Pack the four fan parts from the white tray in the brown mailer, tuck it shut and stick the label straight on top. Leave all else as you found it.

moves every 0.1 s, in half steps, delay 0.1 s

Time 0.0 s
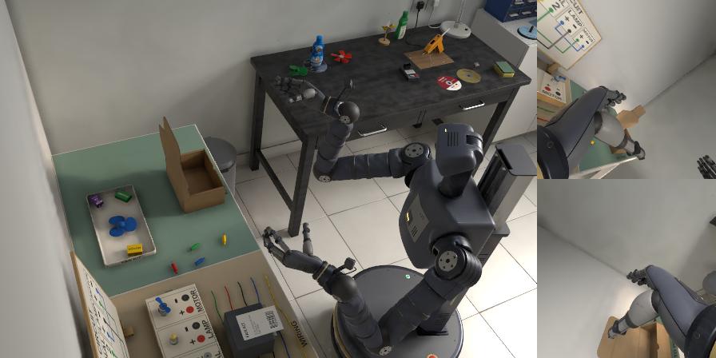C545 R531748596405487472472501596096t515488623i521606624m504606625r487607622l472604602e578834595 L534780478467483593592518536096t515512623i521394624m504394625r487393622l472396602e613863442

hold
R500498500 L500498500
R500490500e500492500 L500490500e500492500
R500482500e500482500 L500482500e500482500
R502472500e500474500 L502472500e502472500
R502466500e502466500 L502466500e502466500
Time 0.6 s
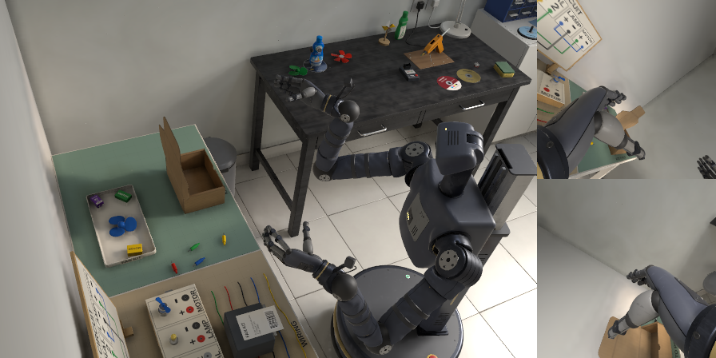C545 R531745597405487472472501596096t515488623i521606624m504606625r487607622l472604602e578831595 L534777478467483593592518536096t515512623i521394624m504394625r487393622l472396602e613860442

R502458500e500458500 L500458500e500458500
R500452500e498452500 L500452500e496454499
R500446500e494446499 L500446500e492450498
R500452498e498452500 L500452500e496454499
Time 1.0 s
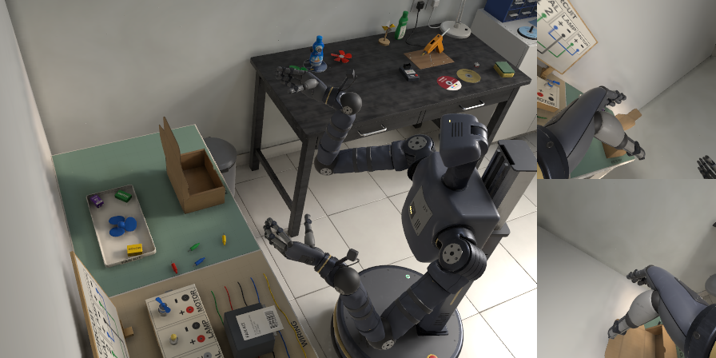C545 R531735597405487472472501596096t515488623i521606624m504606625r487607622l472604602e578820595 L534768478467483593592518536096t515512623i521394624m504394625r487393622l472396602e612850442

R500456498e500456500 L500456500e498456500
R500458500e500458500 L500458500e500458500
R500460502e500460500 L500460500e502460500
R500458500e500460500 L500460500e502460500
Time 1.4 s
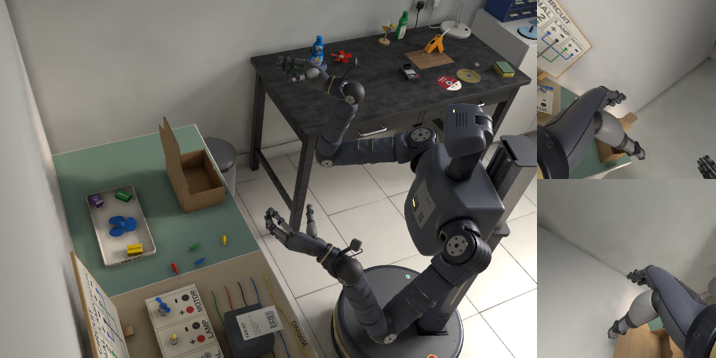C545 R531726596405487472472501596096t515488623i521606624m504606625r487607622l472604602e578811595 L534758478467483593592518536096t515512623i521394624m504394625r487393622l472396602e612841442

R500460500e500460500 L502460500e502460500
R500458500e500458500 L502456500e500458500
R502458500e500460500 L500458500e500458500
R502456500e500456500 L500456500e500456500
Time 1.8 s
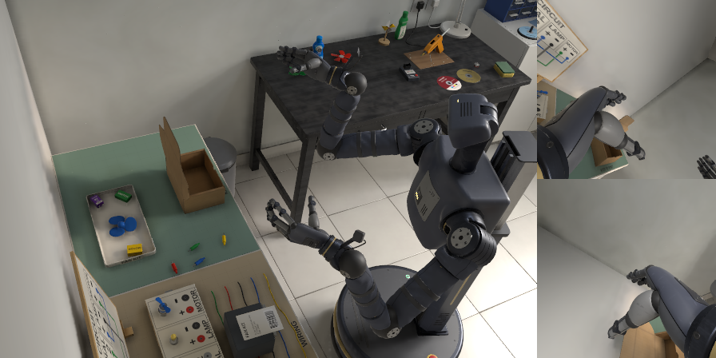C545 R531717596405487472472501596096t515488623i521606624m504606625r487607622l472604602e578802595 L534749478467483593592518536096t515512623i521394624m504394625r487393622l472396602e612832442

R500458500e500458500 L500460500e502458500
R500456500e500458500 L500456500e500458500
R500460500e500460500 L500458500e500458500
R500458500e500458500 L500456500e500458500
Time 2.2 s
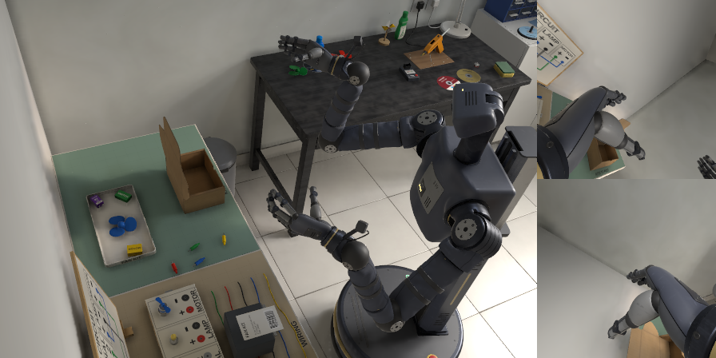C545 R531708597405487472472501596096t515488623i521606624m504606625r487607622l472604602e578793595 L534740478467483593592518536096t515512623i521394624m504394625r487393622l472396602e612823442

R500456500e500456500 L500458500e500458500
R500458500e500458500 L502458500e502458500
R500460500e502460500 L502460500e502460500
R502460500e500460500 L500460500e502460500
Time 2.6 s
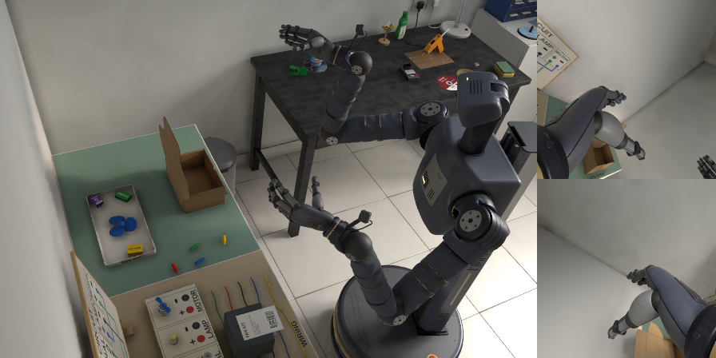C545 R531699596405487472472501596096t515488623i521606624m504606625r487607622l472604602e578784595 L534731479467483593592518536096t515512623i521394624m504394625r487393622l472396602e612814442

R502456500e500456500 L500456500e498458500
R500458500e500458500 L500458500e500458500
R500458500e500458500 L500456500e500458500
R500458500e500458500 L500458500e500458500
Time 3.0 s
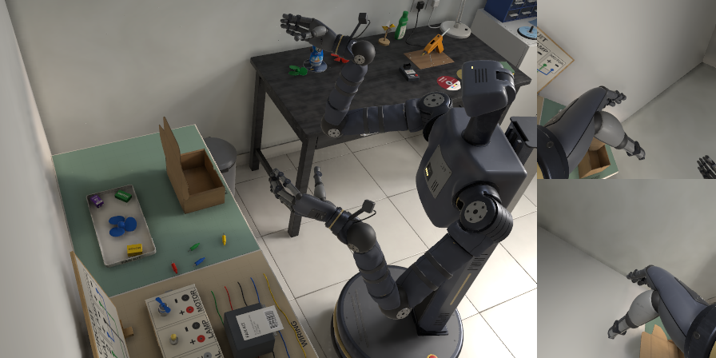C545 R531690597405487472472501596096t515488623i521606624m504606625r487607622l472604602e578775595 L534722479467483593592518536096t515512623i521394624m504394625r487393622l472396602e612805442

R500458500e500458500 L500460500e500460500
R500460500e500460500 L500462500e502460500
R500464500e502464500 L500464498e504462501
R502472500e506472501 L502470500e508466502
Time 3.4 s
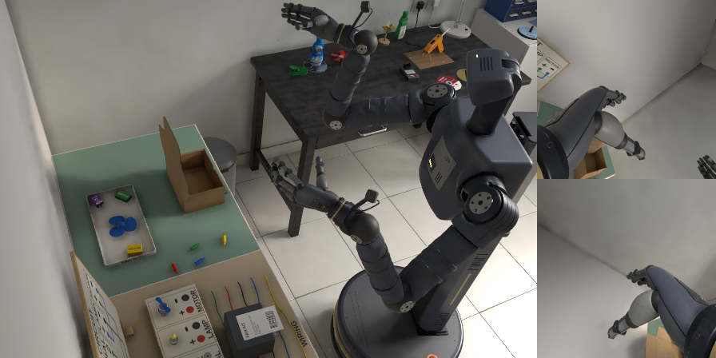C545 R531681597405487472472501596096t515488623i521606624m504606625r487607622l472604602e578766595 L534713478467483593592518536096t515512623i521394624m504394625r487393622l472396602e612796442

R502480500e504480501 L502480500e506476501
R500488500e502488500 L500488500e502488500
hold
hold
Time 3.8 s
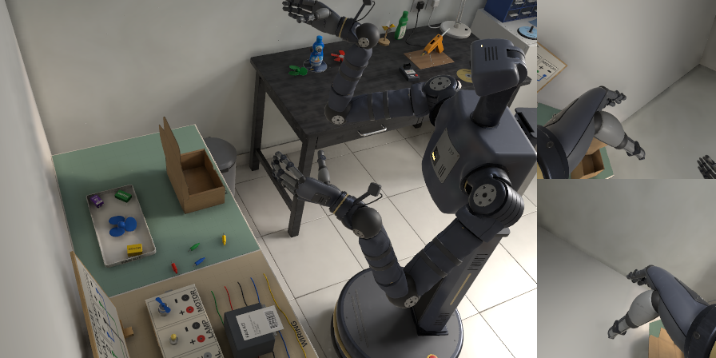C545 R531678597405487472472501596096t515488623i521606624m504606625r487607622l472604602e578764595 L534710478467483593592518536096t515512623i521394624m504394625r487393622l472396602e613793442

hold
R502498500
L502498500
R502504500502498500500 L505502495496500499500
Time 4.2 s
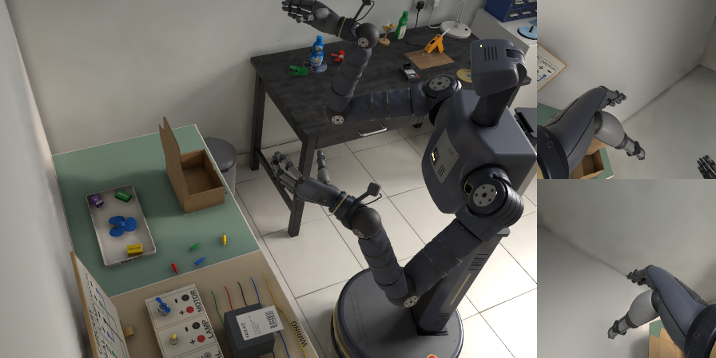C545 R531678596405487472472501596096t515488623i521606624m504606625r487607622l472604602e578764595 L534710478467483593592518536096t515512623i521394624m504394625r487393622l472396602e613793442

R503516503504494499500 L513508482492500500500
R505534503509486498500 L526520463483498502500
R509550506515480497500 L538530445473498502500
R513564505519476496500 L550536432465496500500
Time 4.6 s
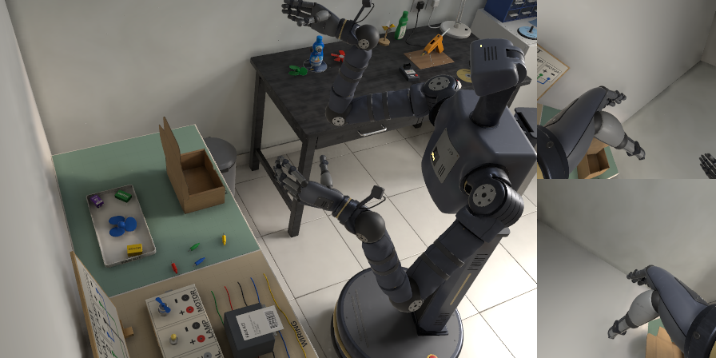C545 R532683597407489465465497594096t515488623i521606624m504606625r487607622l472604602e582771599 L538713473466491594591521535096t515512623i521394624m504394625r487393622l472396602e619793433

R515570508521472497500 L555542425463496501500
R515572508523470497500e564568549 L556544423461498501500
R514574510524470496500e570564550 L556544423461498501500
R513574507522472495500e573558545 L554542423461496501500
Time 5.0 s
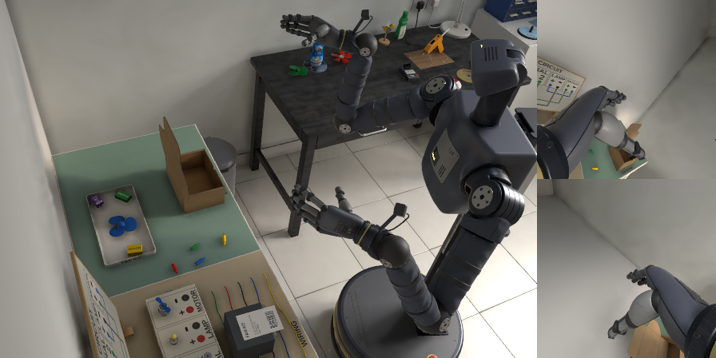C545 R535698597416499446447483583096t515488623i521606624m504606625r487607622l472604602e596786608 L549723457464517592590531530096t515512623i521394624m504394625r487393622l472396602e634791418

R513574507521472497500e575552539 L553544425461496501500e562494466
R513574505521470497500e573546536 L555544425461498501500e558496473
R511574507522470495500e572536534 L555546425461498501500e557496479
R511572507524470496500 L553544425459496500500
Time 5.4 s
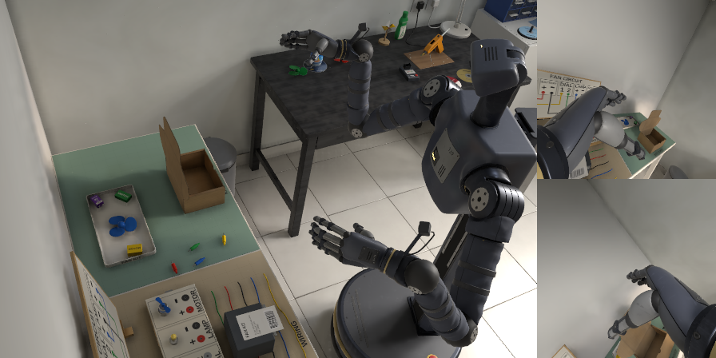C545 R538715598429511430430473566096t515488623i521606624m504606625r487607622l472604602e612796616 L561734440461542582589539523096t515512623i521394624m504394625r487393622l472396602e647790412

R513572507524472496500 L553546425459496500500
R513572505521472497500 L553546426461498501500
R511572505521470497500 L552544428463498501500
R509574504522470495500 L544538439467498500500
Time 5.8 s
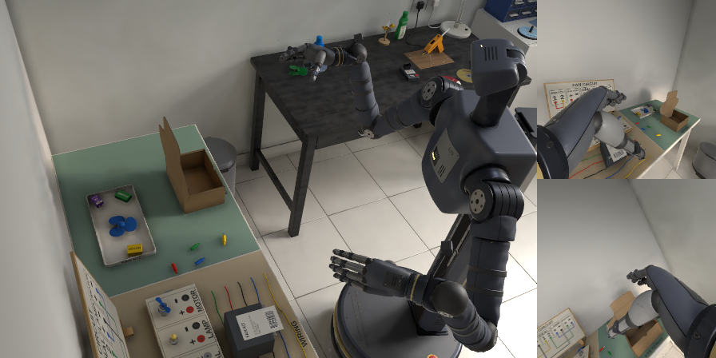C545 R541731599446526420418465545096t515488623i521606624m504606625r487607622l472604602e625800622 L572744423458563566588545512096t515512623i521394624m504394625r487393622l472396602e658790411

R511574505522472495500e535506515 L531528456475498500500
R511574505522472495500 L519518474486498499500
R509574504523470497500 L507508487
R510572502523470497500 L501502496498500500500
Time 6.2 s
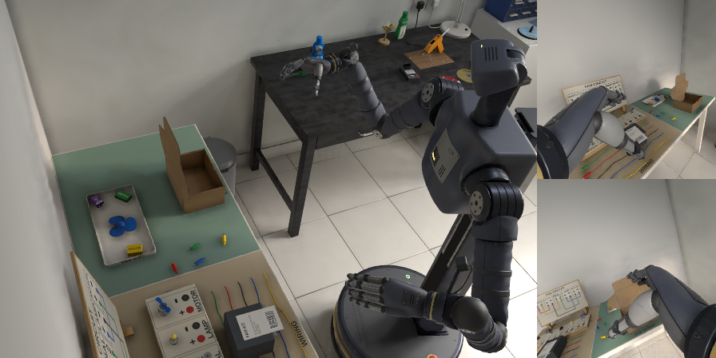C545 R544747600464540416409463520096t515488623i521606624m504606625r487607622l472604602e632801625 L578750415457572555588547507096t515512623i521394624m504394625r487393622l472396602e662791411

R510574502524470496500
R510574502524472496500
R512574503524472496500
R512572501522472495500
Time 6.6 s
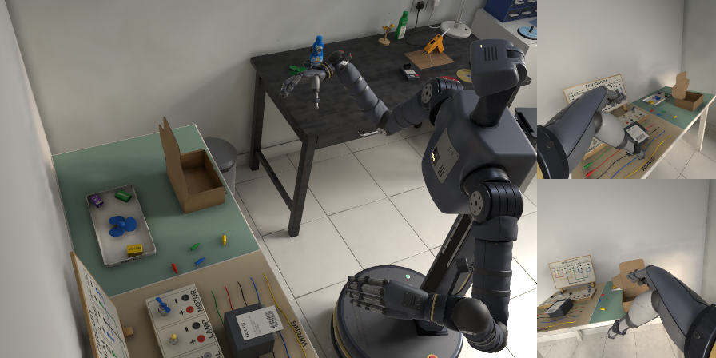C545 R547764600484555418407464494096t515488623i521606624m504606625r487607622l472604602e635799628 L578750414457572554588547506096t515512623i521394624m504394625r487393622l472396602e662791411

R510572502522472495500
R510572500521472497500
R510568500521472497500
R508558500519476496500
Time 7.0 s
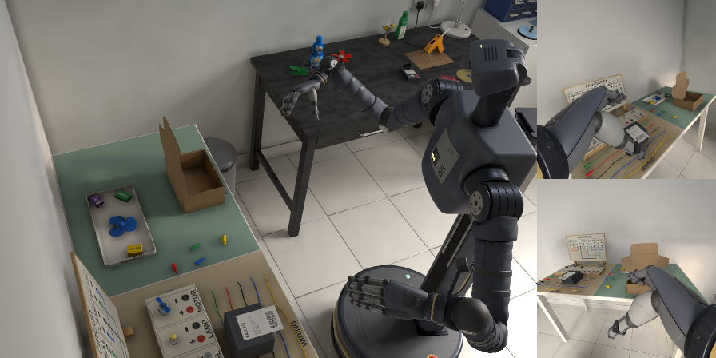C545 R550779601502568426410469469096t515488623i521606624m504606625r487607622l472604602e635797631 L578750414457572554588547507096t515512623i521394624m504394625r487393622l472396602e662791411

R506540501515484497500
R504524501508492500500
Re497502495
hold
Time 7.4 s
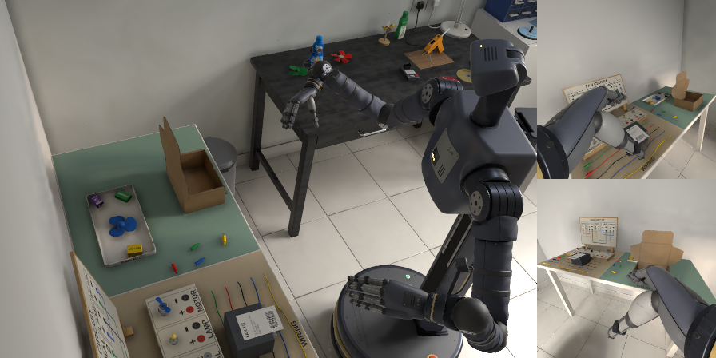C545 R552788601510574434413474457096t515488623i521606624m504606625r487607622l472604602e635796632 L578750414457572554588547507096t515512623i521394624m504394625r487393622l472396602e662791411

hold
hold
B500500497
B502500490
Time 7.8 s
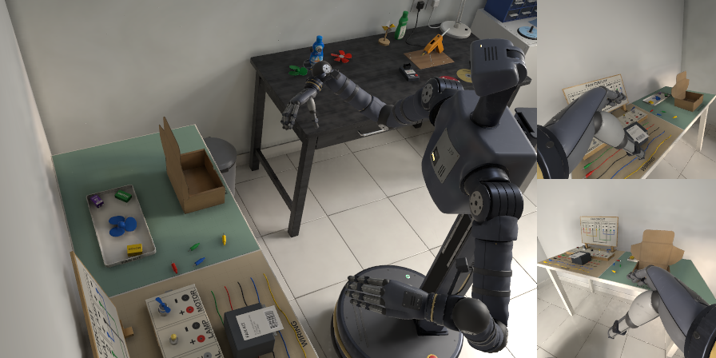C545 R552787602510574434413474458096t515488623i521606624m504606625r487607622l472604602e635797632 L578750414457572554588547506096t515512623i521394624m504394625r487393622l472396602e662791411

B504500478
R500500502 L497500503 B506500466
B507500455
R501502504 L497500503 B509500446
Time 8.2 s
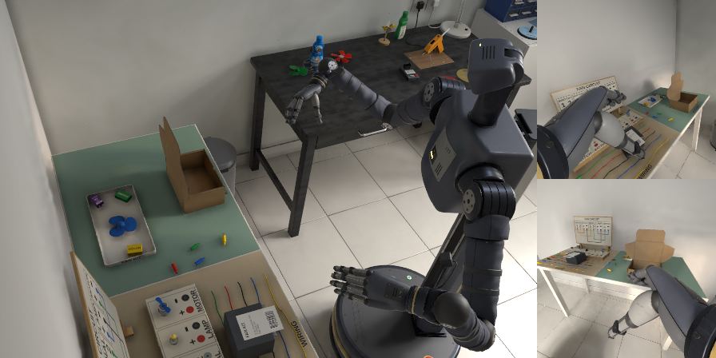C545 R557787612504574433410474466096t515488623i521606624m504606625r487607622l472604602e642796635 L566750424462572558588547499096t515512623i521394624m504394625r487393622l472396602e649791412

B511499438
B512499432
R500500502 L498500501 B513499427
B513499423
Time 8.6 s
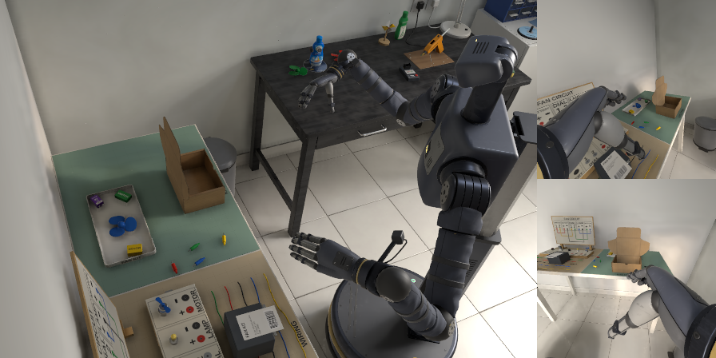C545 R571787634491574433405474484096t515488623i521606624m504606625r487607622l472604602e659796640 L542750448475572564586547481096t515512623i521394624m504394625r487393622l472396602e622791420

B514499420
R502500500 B514499420
B514499422
B513499425
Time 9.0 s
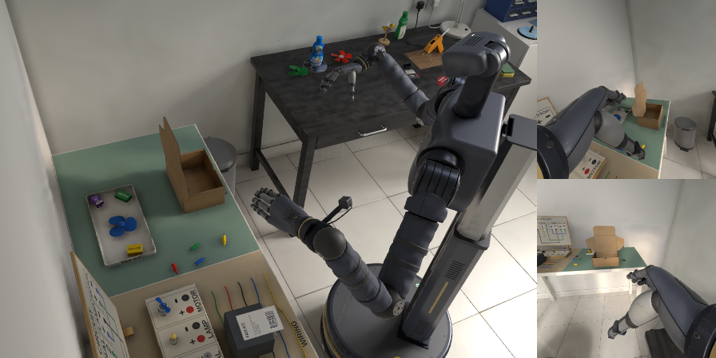C545 R593787656475574437404474507096t515488623i521606624m504606625r487607622l472604602e680796641 L521750482491572568579547461096t515512623i521394624m504394625r487393622l472396602e592791436

B512499429
B511499436
B510499444
B508499453
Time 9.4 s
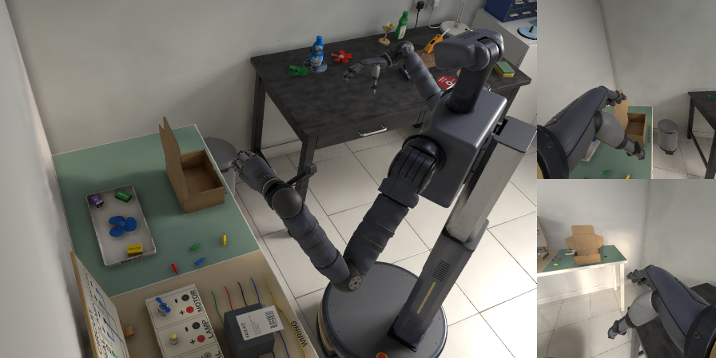C545 R615788670464574443407474526096t515488623i521606624m504606625r487607622l472604602e697796638 L511750513504572569570547447096t515512623i521394624m504394625r487393622l472396602e571790454

R499500498 L500500498 B506500463
R499498498 B504500475
R499498498 B503500486
R497498497 L501500494 B503500496
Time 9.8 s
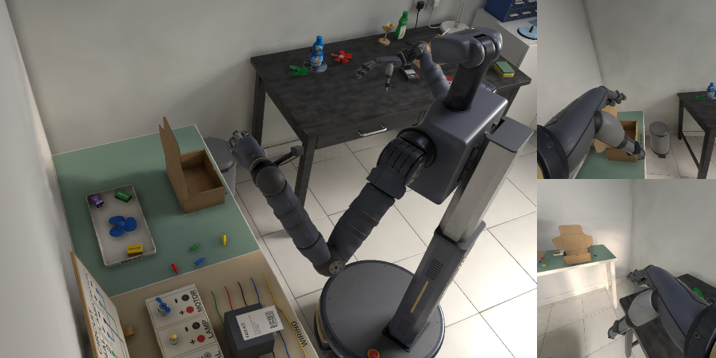C545 R625787674459574447409474533096t515488623i521606624m504606625r487607622l472604602e704797635 L508750526510572568566547441096t515512623i521394624m504394625r487393622l472396602e563790463

B507500503
R498500500 B514500508
B523500513
B531500518
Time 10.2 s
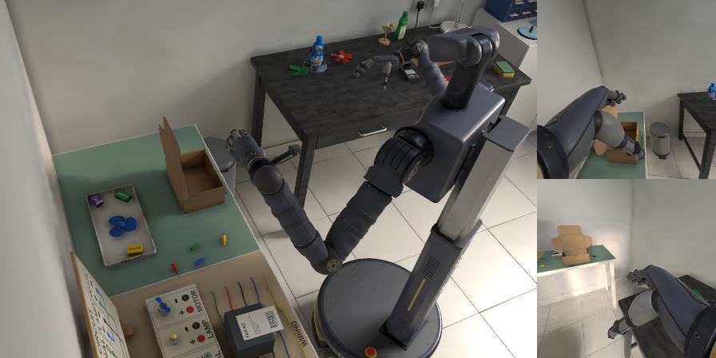C545 R619787677460574446409473532096t515488623i521606624m504606625r487607622l472604602e698797640 L505750526508572569567547442096t515512623i521394624m504394625r487393622l472396602e560791465

B538501522
B545501526
L499500498 B552501528
B558501529
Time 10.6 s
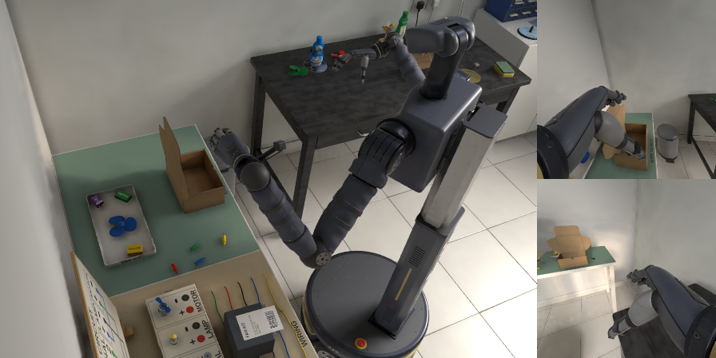C545 R594787686464574443407474525096t515488623i521606624m504606625r487607622l472604602e676797654 L491750527503572569571547447096t515512623i521394624m504394625r487393622l472396602e551791470

R495502503 B562502533
B566502536
B569502536
B571502536
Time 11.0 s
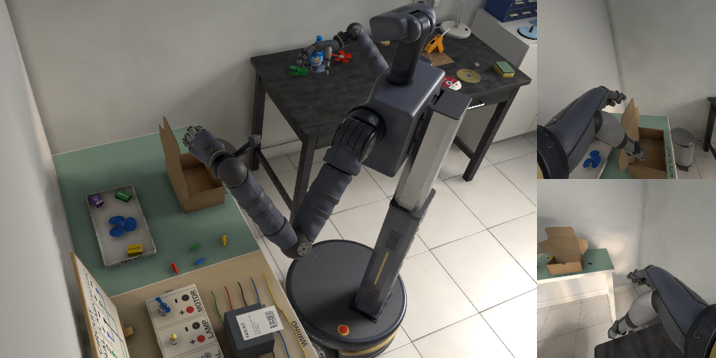C545 R557787696470574440405474515096t515488623i521606624m504606625r487607622l472604602e642797673 L471750528496572569576547455096t515512623i521394624m504394625r487393622l472396602e537791477

B572503538
B573503539
B572503537
B570502535
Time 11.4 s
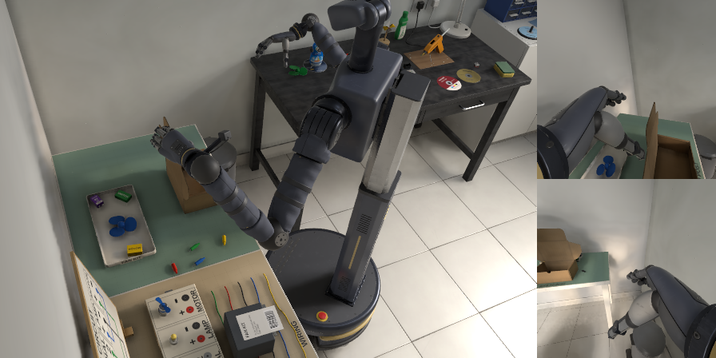C545 R514788703477574437404474504096t515488623i521606624m504606625r487607622l472604602e602796690 L449750526489572568580547464096t515512623i521394624m504394625r487393622l472396602e520791483

B567502534
B563502533
B559502531
B554502527
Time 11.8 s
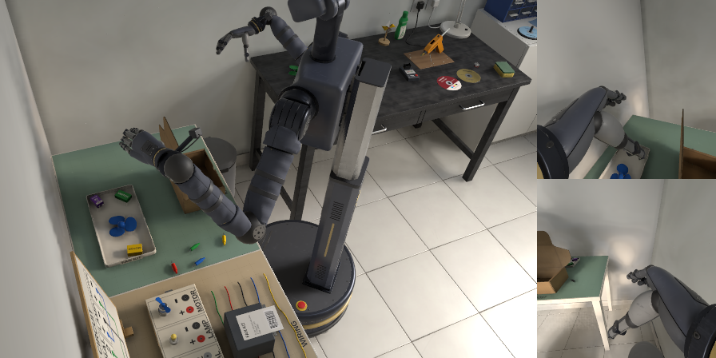C545 R477788706484574435404474495096t515488623i521606624m504606625r487607622l472604602e566796701 L429750523482572567584547472096t515512623i521394624m504394625r487393622l472396602e505791487

B548501524
B540501521
B533501517
R506498499500500500500 L504498501 B526501514
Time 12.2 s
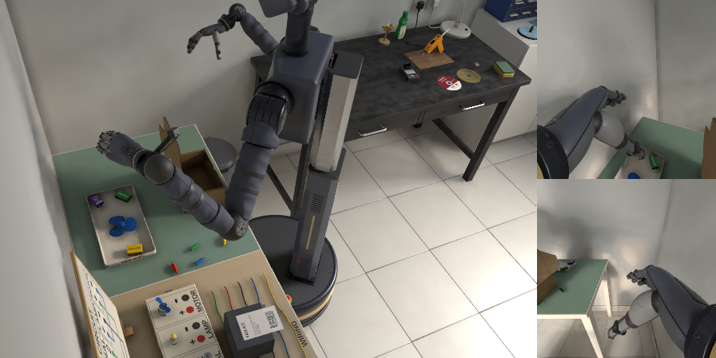C545 R452788705488574434404474488096t515488623i521606624m504606625r487607622l472604602e541796707 L416750520478572565585547477096t515512623i521394624m504394625r487393622l472396602e494791489

B518501508
B509501504
B503501504
B500501512
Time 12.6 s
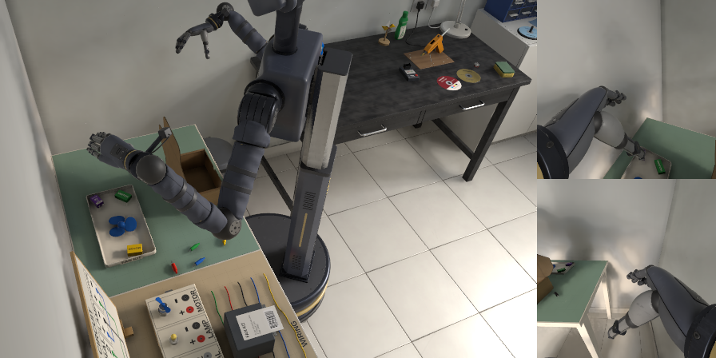C545 R446788705490574434404474487096t515488623i521606624m504606625r487607622l472604602e534796708 L412750519477572565586547479096t515512623i521394624m504394625r487393622l472396602e491791489

B499501525
R499498498 L501500496 B500501538
B500501550
R497500497 B500500559
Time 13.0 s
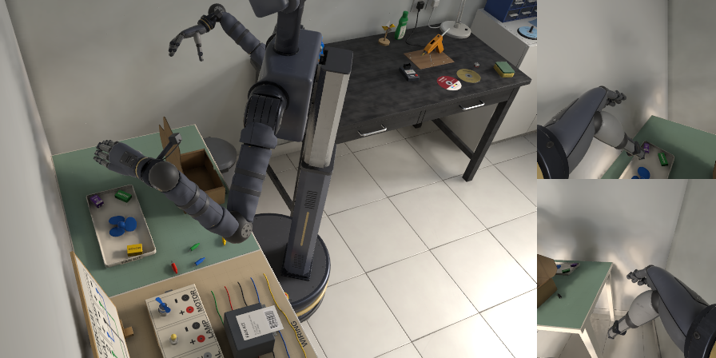C545 R435787694496574433406474477096t515488623i521606624m504606625r487607622l472604602e523796707 L421750506470572562587547487096t515512623i521394624m504394625r487393622l472396602e502791485

R499500498500498500500 L500500498 B500501567
B500500573
L502500499 B500501576
B500501577
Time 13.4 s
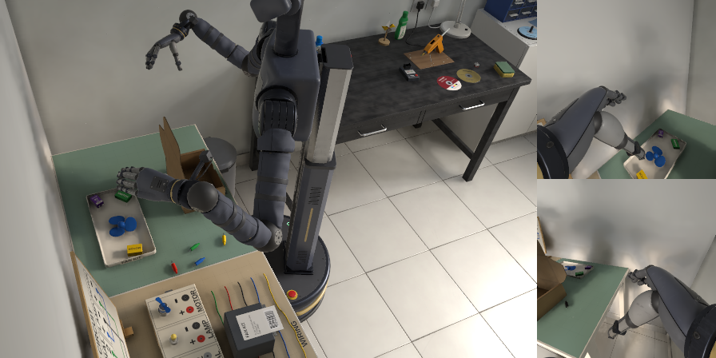C545 R417787670511574434413474457096t515488623i521606624m504606625r487607622l472604602e500796700 L443750483458572555588547506096t515512623i521394624m504394625r487393622l472396602e526791479

B500501577
B499501574
B499501569
B499501561
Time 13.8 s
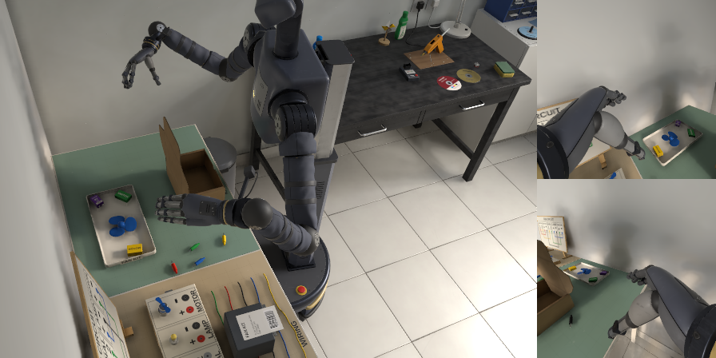C545 R404787641525574438425474439096t515488623i521606624m504606625r487607622l472604602e478796689 L470750464447572544585547525096t515512623i521394624m504394625r487393622l472396602e552791479

B500501552
L498500501 B500501541
R500500502 B500501529
L498500501 B499501516
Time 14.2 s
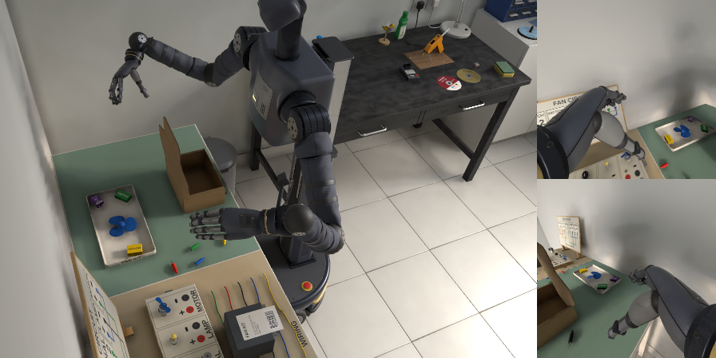C545 R399787623533574441433474430096t515488623i521606624m504606625r487607622l472604602e466796680 L487750456441572537581547536096t515512623i521394624m504394625r487393622l472396602e567791481

R501500504500502500500 L497498503
R501500504
hold
hold
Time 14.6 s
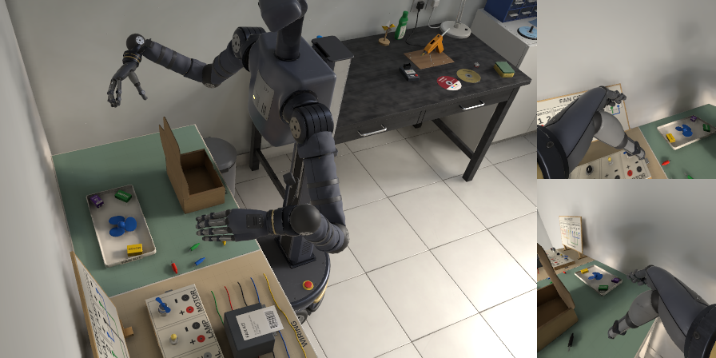C545 R399787622533574441433474430096t515488623i521606624m504606625r487607622l472604602e466796680 L489750456441572536580547537096t515512623i521394624m504394625r487393622l472396602e568791482

hold
hold
L500500500
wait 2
Rm500499500 B500500500
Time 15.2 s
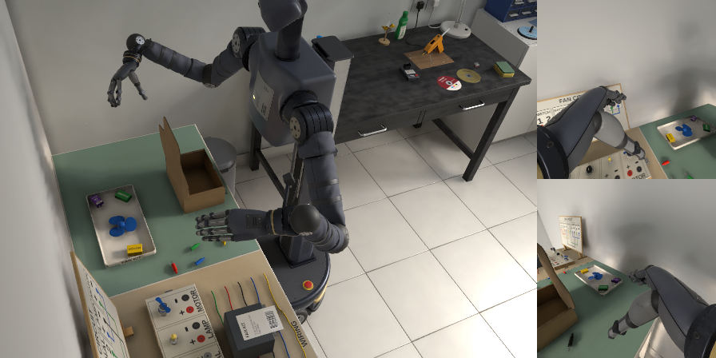C545 R399787622533574441433474430096t515488623i521606624m504606625r487607622l472604602e466796680 L488750456441572536580547537096t515512623i521394624m504394625r487393622l472396602e568791482

Ri498500500m500488501r500494501l500499500
Ri496500500m500457488r500467498l502482507
Ri495500500m501443464r502439474l505451500
Rm502459455r502447453l507439474
Ri498500500m502482467r504473453l505459452
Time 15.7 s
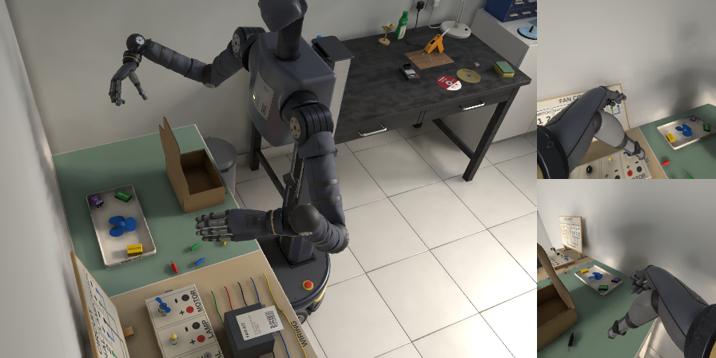C545 R399787622533574441433474430076t515488623i517605624m505552600r487553606l474565607e466796680 L488750456441572536580547537096t515512623i521394624m504394625r487393622l472396602e568791482

Rm501496487l503486463
Rm500498493r500499492l500500483
Rr500500498
R499504494t500507501i500493501m500500497r500500496l501501497
